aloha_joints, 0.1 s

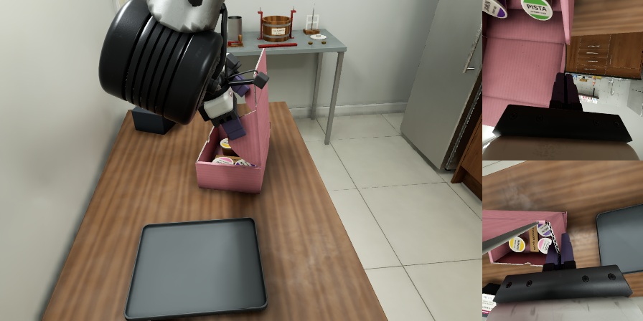R joints -27 31 -85 108 -49 -77 92, -56 -86 1027, 40 1 -91, 7 -100 2, 2. L joints -54 31 -47 98 69 41 -65, -47 149 1028, 74 -26 -62, 34 94 2, 2. Torso joints 733. Base. Camera -16 -727 1401, -4 82 -58, 100 4 -1
[-0.950, 0.535, -0.815, 1.716, 1.206, 0.718, -1.137, 0.02, -0.465, 0.535, -1.475, 1.890, -0.854, -1.352, 1.612, 0.02, 0.733, 0.000, 0.000, 0.000]

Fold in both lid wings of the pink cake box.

[-0.911, 0.430, -0.867, 1.541, 1.084, 0.958, -0.931, 0.00, -0.520, 0.452, -1.451, 1.764, -1.018, -1.399, 1.836, 0.00, 0.733, 0.000, 0.000, 0.000]
